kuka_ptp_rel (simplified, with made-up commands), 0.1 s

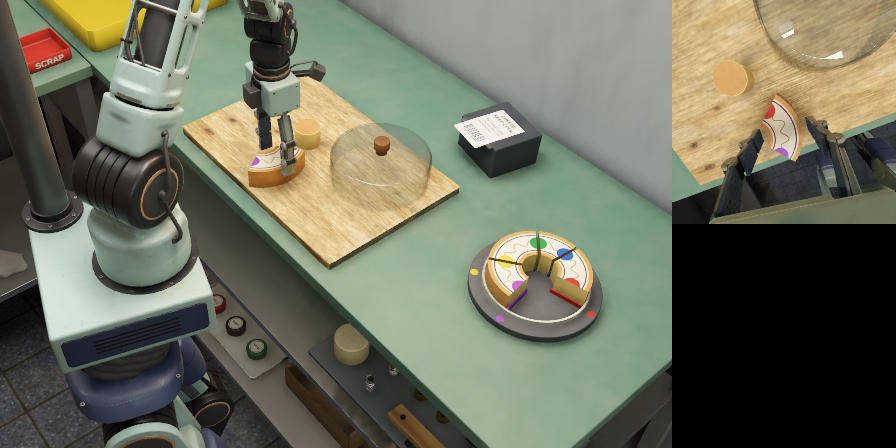R joints -36 29 10 122 -10 30 44, 320 285 74, 1 0 -100, 16 -99 0, 76. Torso joints 427. Base. Camera -21 -823 1054, 27 65 -71, 93 -37 1

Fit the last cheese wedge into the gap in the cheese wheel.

PTP_REL {A1 -0.11, A2 0.66, A3 -0.16, A4 -0.06, A5 -0.17, A6 -0.54, A7 0.12}
